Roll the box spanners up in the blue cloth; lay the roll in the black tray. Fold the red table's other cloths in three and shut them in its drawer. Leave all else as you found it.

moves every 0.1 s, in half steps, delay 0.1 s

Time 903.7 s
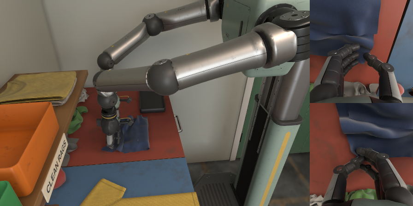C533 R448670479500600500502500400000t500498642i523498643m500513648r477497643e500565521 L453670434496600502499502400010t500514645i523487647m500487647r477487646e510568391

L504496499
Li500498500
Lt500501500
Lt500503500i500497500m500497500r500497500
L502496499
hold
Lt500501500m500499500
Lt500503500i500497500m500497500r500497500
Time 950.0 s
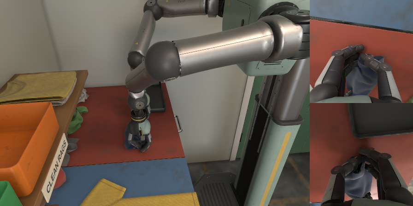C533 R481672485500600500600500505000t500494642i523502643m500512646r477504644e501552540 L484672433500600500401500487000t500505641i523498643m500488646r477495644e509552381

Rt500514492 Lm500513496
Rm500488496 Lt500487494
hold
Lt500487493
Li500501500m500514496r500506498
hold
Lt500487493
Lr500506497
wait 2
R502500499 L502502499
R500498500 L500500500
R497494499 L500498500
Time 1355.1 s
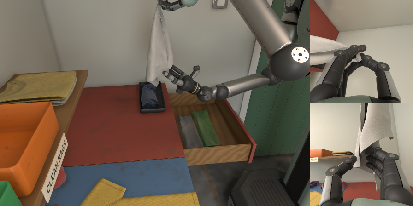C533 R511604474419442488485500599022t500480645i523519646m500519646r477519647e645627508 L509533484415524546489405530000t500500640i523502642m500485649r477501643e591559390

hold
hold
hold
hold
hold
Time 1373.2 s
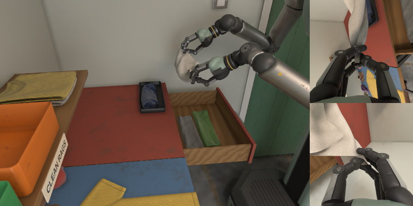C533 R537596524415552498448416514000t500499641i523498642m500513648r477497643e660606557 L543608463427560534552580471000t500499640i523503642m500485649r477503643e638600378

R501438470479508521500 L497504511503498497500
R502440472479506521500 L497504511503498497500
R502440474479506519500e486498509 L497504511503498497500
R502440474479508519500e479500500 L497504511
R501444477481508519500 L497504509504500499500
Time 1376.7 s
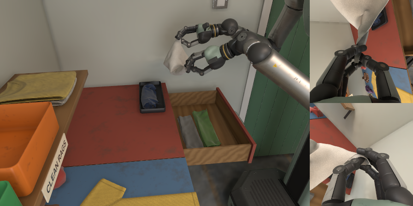C533 R529583516402520495481421558000t500499641i523498642m500513648r477497643e660607555 L537594465425555537547583471000t500498640i523503642m500484649r477503643e633599385

R472542496481500506500 L491438484497506511500
R469538489477502505500 L491438486497504511500
R468530479475502506500 L491438490497504511500
R468526470473500506500 L490438495497504511500
R466524467471500507500 L488438502495504512500
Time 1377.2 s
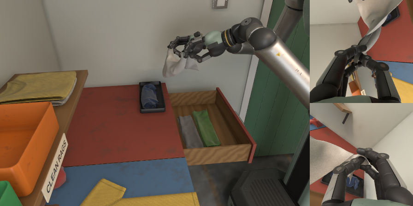C533 R519594513401514493485433573000t500499641i523498642m500513648r477497643e659609550 L534578462421548539536587467000t500498640i523503642m500484649r477503643e628597387

R466520465470502505500 L488438510493506513500
R468522464472502505500 L488440516493506513500
R470520463473500506500 L489440518493506513500
R475520460471500507500t500510495e477504459 L490440520493506513500
R480516456470500505500 L488440521493504513500
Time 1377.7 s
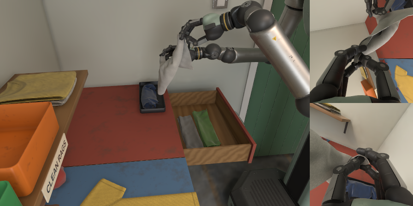C533 R510600503401506491489455589000t500499641i523498642m500513648r477497643e653611537 L530562465418541541524588460000t500498640i523503642m500484649r477503643e619591391

R487514452471500503500 L488440523493504513500
R493510445471498503500 L488442523494506514500
R500508441471498503500t500510494i500499500 L489444526492506515500
R506506439471498503500 L490448528488506516500
R505504444471498503500 L491452530486506517500e467454489
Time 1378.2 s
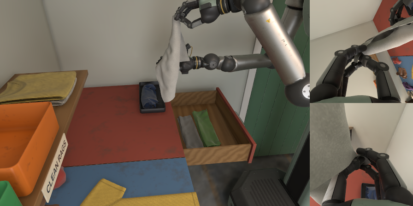C533 R507603489401500489489481598000t500499641i523498642m500513648r477497643e651612524 L525547472415533542511588453000t500498640i523503642m500484649r477503643e610582394

R505504450473498502500 L490458528486506515500e469456487
R504504459479498500500 L493464523489506512500
R502502468485498500500 L496472520494504508500
R503500482 L500482513497502505500
hold
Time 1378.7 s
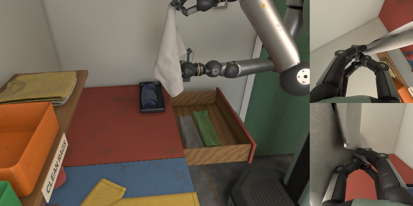C533 R507604477401497487487500599000t500500641i523497642m500513648r477497643e651612513 L522538479414528543500583444000t500498640i523504642m500485649r477503643e603572393

hold
Lm500520493
hold
hold
R502498499
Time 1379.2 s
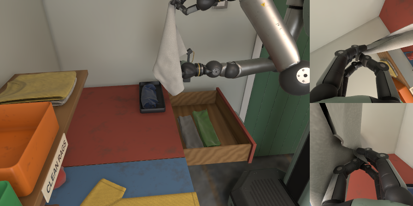C533 R508605477401497487487500599000t500500641i523498642m500513648r477497643e651611513 L522537479414528543499583444000t500499640i523504642m500485650r477503643e602572393

hold
hold
hold
hold
hold
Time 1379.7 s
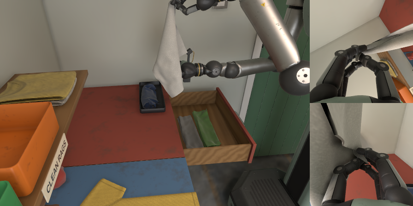C533 R508604477401497487487500599000t500500641i523498642m500513648r477497643e651611513 L522537479414528543499583444000t500499640i523504642m500485650r477503643e602572393

hold
hold
hold
hold
hold
hold
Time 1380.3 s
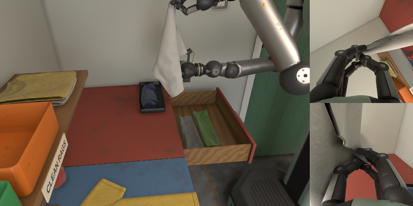C533 R508604477401497487487500599000t500500641i523498642m500513648r477497643e651611513 L522537479414528543499583444000t500499640i523504642m500485650r477503643e602572393

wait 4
R502500499
hold
R502502499
R502504499
R500504500
R500506500m500483494
R500506500 Lt500491495
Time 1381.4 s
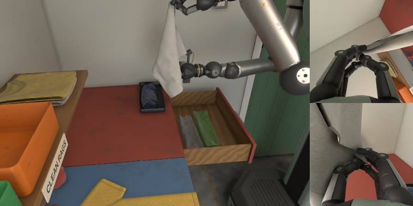C533 R507605477401496487487500599000t500499641i523498643m500513648r477497643e651611513 L522537479414528543499583444000t500499640i523504642m500485650r477503643e602572393

R502506499
R502506499
R500506500m500483493
R500506500r500499499
R500506500
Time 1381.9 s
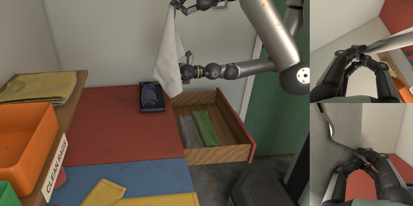C533 R507607477401496487487500599000t500499641i523498643m500513649r477497643e651611513 L522537479414528543499583444000t500499641i523504642m500485650r477503643e602572393

R502506499
R502498499500500500500 L504498499
Lr500501500
hold
hold
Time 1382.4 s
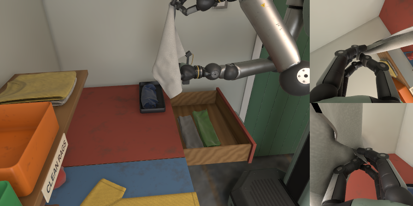C533 R507607476401496487487500599000t500499641i523498643m500513649r477496642e650611513 L522538479414528543499583444000t500499641i523504642m500485650r477503643e602572393

R503500501 Li500501500
hold
hold
Lt500490495m500520492
hold
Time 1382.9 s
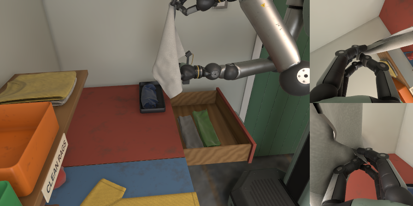C533 R507607477401496487487500599000t500499641i523498643m500513649r477496642e651611513 L522538479414528543499583444000t500499641i523504642m500485650r477504643e603572393

hold
hold
Lt500489494
hold
hold
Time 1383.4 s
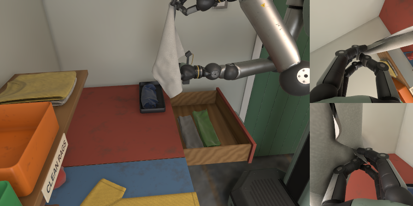C533 R507607477401496487487500599000t500499641i523498643m500513649r477496642e651611513 L522538479414528543499583444000t500499641i523505642m500485650r477504643e603572393

hold
hold
Rt500507496i500500501m500485494r500502501
Rt500505498i500501501m500486495r500503502
Rt500504498i500502501m500487495r500504502
Rt500503499i500502501m500488496
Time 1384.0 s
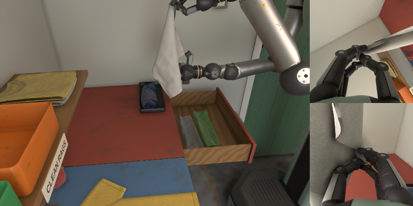C533 R507607477401496487487500599000t500499642i523500644m500513649r477498643e651611513 L522538479414528543499583444000t500499641i523505642m500485650r477504643e603572393

Rt500502499r500502501
Rr500502501
Rt500501500i500501501m500489496
hold
Ri500502501
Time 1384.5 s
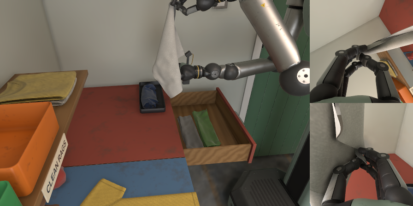C533 R507607477401496487487500599000t500498642i523501644m500512649r477501644e651611513 L522538479414528543499583444000t500499641i523505642m500485650r477504643e602572393

hold
hold
hold
Rt500501500m500490496r500501501
Rt500500501
Rr500502501
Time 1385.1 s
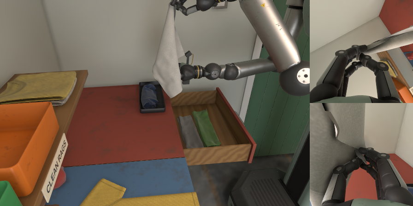C533 R507607477401496487487500599000t500498642i523502645m500512649r477501645e651611513 L522538479414528543499583444000t500499641i523505642m500485650r477504643e603572393

Rm500491496
Ri500501501
Rt500501500
Rm500491497
hold
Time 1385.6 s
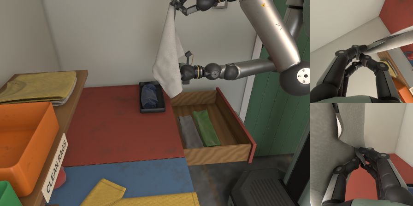C533 R507607477401496487487500599000t500496644i523502645m500512649r477503646e651611513 L522538479414528543499583444000t500499641i523505642m500485650r477504643e603572393

hold
Rr500499500
hold
hold
R508498498 L499498504
R515496493 L494500508
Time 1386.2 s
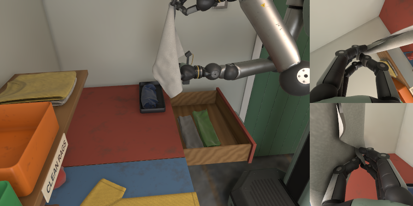C533 R507607477401496487487500599000t500496644i523502645m500511649r477502646e651611513 L522538479414528543499583444000t500499641i523505642m500485650r477504643e602572393

R520492491501500497500 L490502509
R522490491501500496500 L487504511
R526490490 L485504513
R527488492499500498500 L483504514
R527490494501500496500 L483506514
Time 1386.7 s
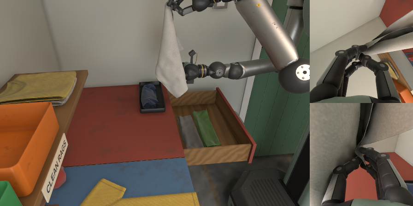C533 R512606475401498487487500599000t500496644i523503646m500511649r477502646e655612512 L519539482414528543499583444000t500498641i523505642m500485650r477504643e601570393

R530488495500500494500 L481506514
R529488499500500494500 L482504510
R530488503502500493500 L481504506503500501500
R530486503502500493500 L478504505504500499500
R530488503500500494500 L478502503506498498500
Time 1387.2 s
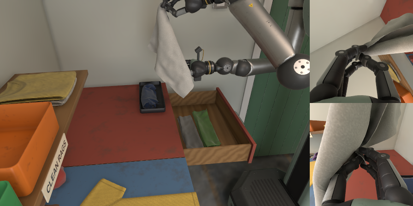C533 R519603474401504487487500599000t500496644i523503646m500511649r477502646e661612511 L513540485414527543499583445000t500498641i523505642m500485650r477504643e600567393

R529486506500500494500 L478502503
R530488507501500491500 L477504501504500499500
R529488506501500491500 L479502500504500499500
R528488504500500494500 L479502498504498499500
R526488504500500494500 L479502500504498499500
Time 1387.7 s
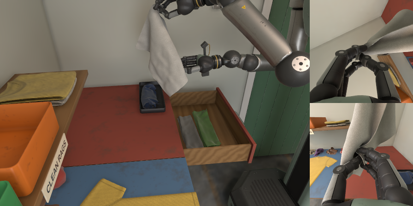C533 R527600475402513487487500599000t500496644i523503646m500511649r477502646e669612510 L505542485414527543501586448000t500498641i523505642m500485650r477504643e598565395

R525490505502500493500 L482502502503498497500
R520490504501500496500 L485502500503500497500
R516492503501500496500 L489500499504500499500
R511496501e499500504
hold
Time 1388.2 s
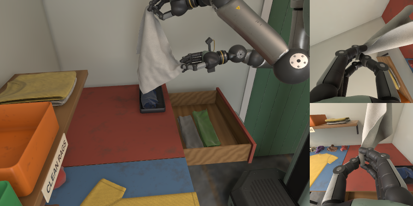C533 R532598477402517487487500599000t500496644i523503646m500511649r477502646e672612510 L500543485414528543503587451000t500498641i523505642m500485650r477504643e598564397

hold
hold
hold
hold
hold
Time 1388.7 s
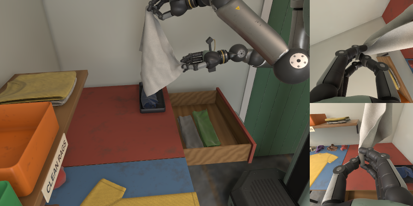C533 R533598477402518487487500599000t500496644i523503646m500511649r477502646e672612511 L500543485414528543503587451000t500498641i523505642m500485650r477504643e598564397

hold
hold
hold
hold
hold
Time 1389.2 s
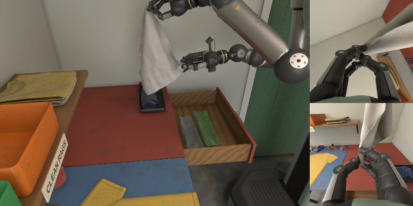C533 R533598477402518487487500599000t500496644i523503646m500511649r477502646e672612511 L500543485414528543503587451000t500498641i523505642m500485650r477504643e598564397

hold
hold
hold
hold
hold
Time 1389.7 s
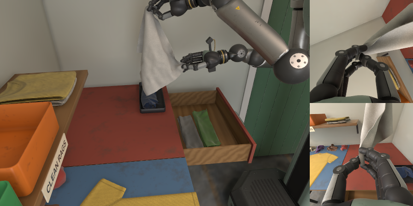C533 R533598477402518487487500599000t500496644i523503646m500511649r477502646e672612511 L500543485414528543503587451000t500498641i523505642m500485650r477504643e598564397

hold
hold
hold
hold
hold
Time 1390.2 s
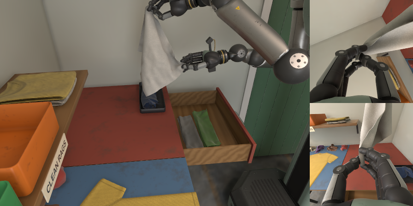C533 R533598477402518487487500599000t500496644i523503646m500511649r477502646e672612511 L500543485414528543503587451000t500498641i523505642m500485650r477504643e598564397

hold
hold
hold
hold
hold
